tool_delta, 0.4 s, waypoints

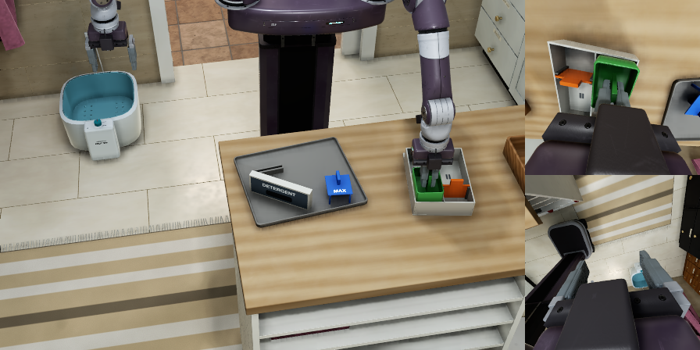R -423 1131 1540, 0 100 0, -100 0 -6, 94. L 391 1284 1240, 4 100 -3, -100 4 3, 11. Base. Camera 1361, -2 71 70, 100 2 0

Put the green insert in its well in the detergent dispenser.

R500500499500500500500 L500499507500500500489 B500500500
